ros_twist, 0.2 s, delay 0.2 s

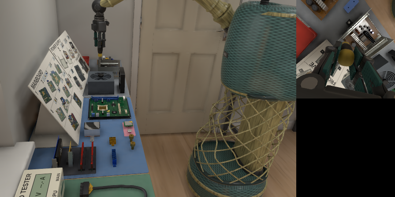R 931 -287 200, -1 0 -100, -57 83 0, 28. Base. Camera 808 1332 638, -12 -88 -45, -99 10 7

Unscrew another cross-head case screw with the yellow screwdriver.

twist: {linear: {x: 0.006, y: -0.010, z: -0.005}, angular: {x: -0.01, y: 0.00, z: 2.02}}
gripper: {position: 0.000}
cmd_vel: {linear: {x: 0.000, y: 0.000}, angular: {z: 0.00}}
